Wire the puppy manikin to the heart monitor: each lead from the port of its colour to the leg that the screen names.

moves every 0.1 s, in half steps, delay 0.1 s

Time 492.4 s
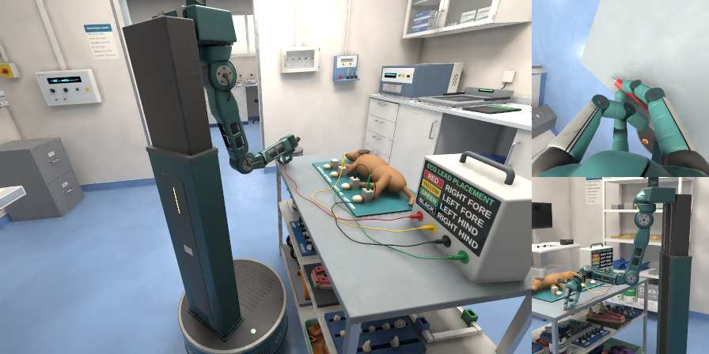C524 R518620572493585553511553416017t500529605i510506655m491505655e471588488

R500454500t500499500i496498496m501499497
R500468500t500500499i495497495m501500497
Ri493496494m504498495
Ri491495494m507496495
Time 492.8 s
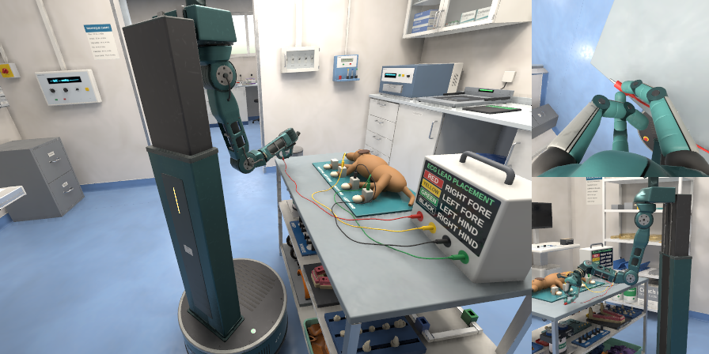C524 R518614572493585552511553416018t500529605i509505652m489506653e472588488

Rt500500501i490494495m511493494
hold
hold
hold
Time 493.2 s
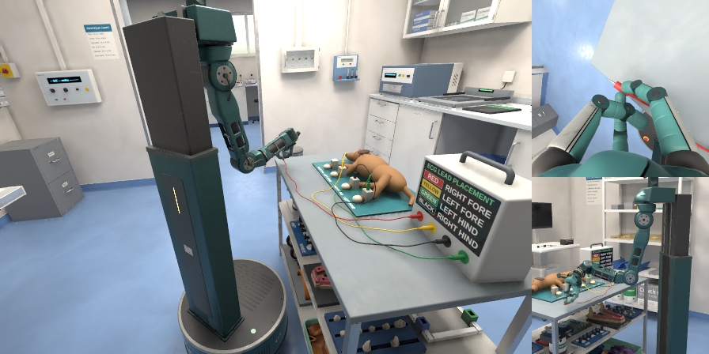C524 R518614572493585553511553416018t500529606i509505653m489506653e472588488

hold
hold
hold
hold
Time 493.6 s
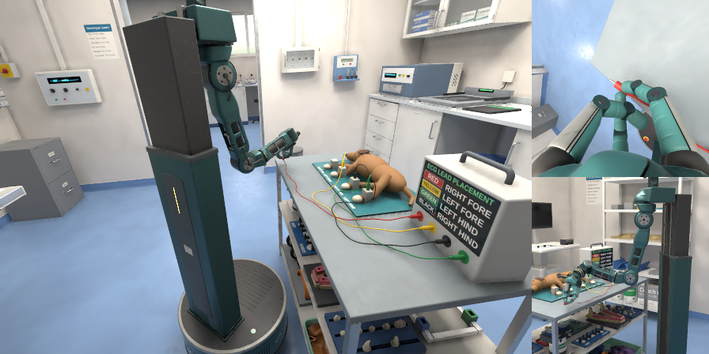C524 R518614572493585553511553416018t500529606i509505653m489506653e472588488

R506492500493498496500
R513486498484494491500
R522484495476492488500
R533484492470492485500
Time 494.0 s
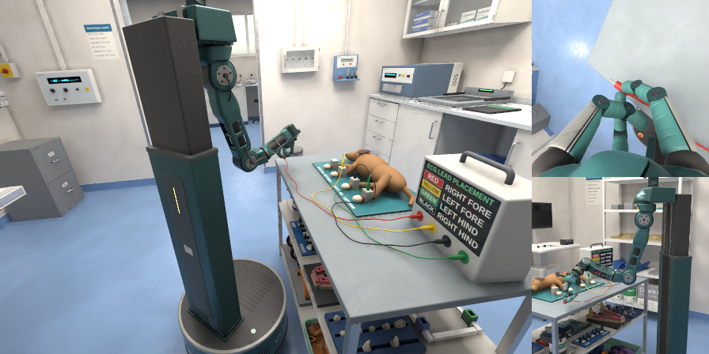C524 R521612571497590543517543411018t500529606i509505653m489506653e476587492

R540484490469492484500
R544486488469492484500
R547486488469492484500
R547486488469492484500
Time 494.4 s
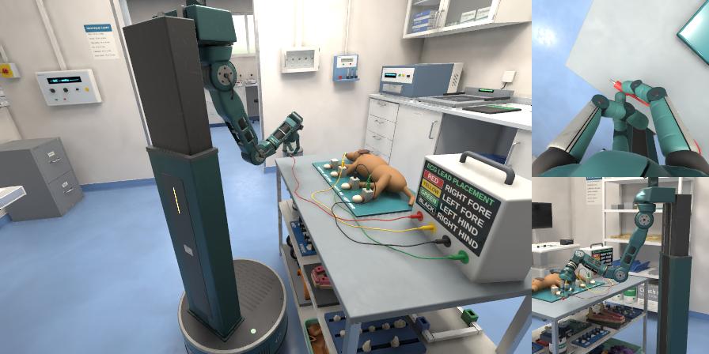C524 R531609568506598521526518405018t500529606i509505653m489506653e485582501

R549486489470490482500
R549486489469490484500
R549486489469492484500
R547488488470492482500
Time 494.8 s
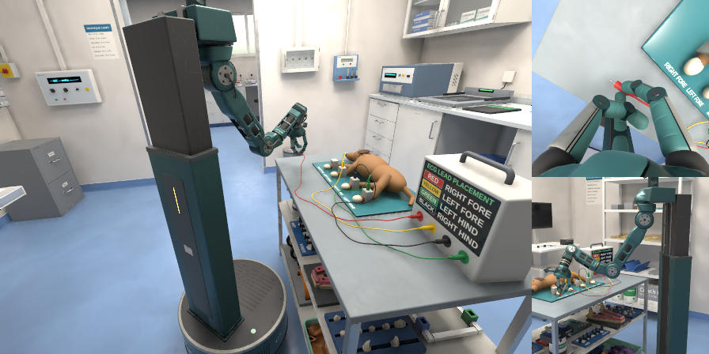C524 R542606565518598498533492406018t500529606i509505653m489506653e493576509

R547488488470492482500
R547488488469492484500
R547488488469492484500
R546490487470490482500
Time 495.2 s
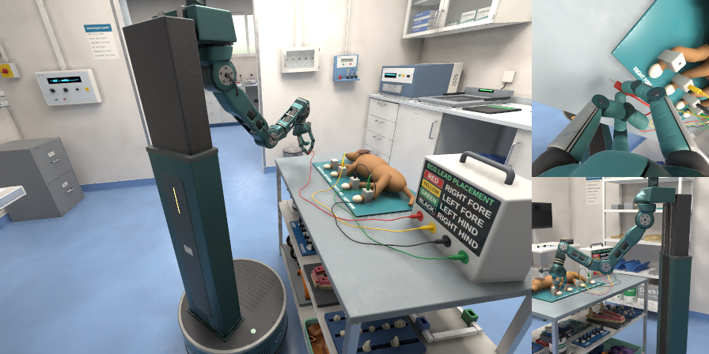C524 R553603561531592477536467413018t500529606i509505653m489506653e498569517

R546492484470490482500
R546492484470492482500
R546492484470492482500
R544494482470492482500
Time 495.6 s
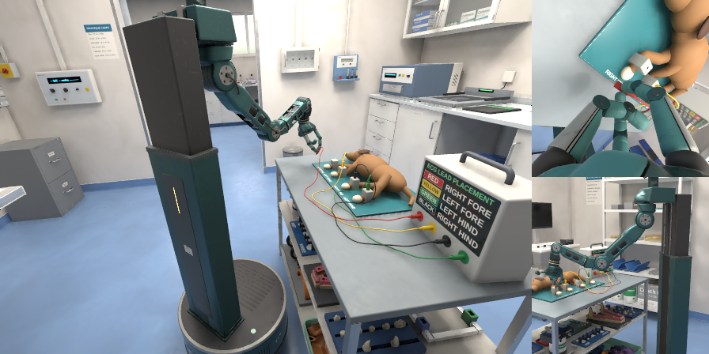C524 R564601557544580460536443426018t500529606i509505653m489506653e501564522

R543496481470492482500
R544498480470490482500
R541502477470490482500
R538504477470492482500
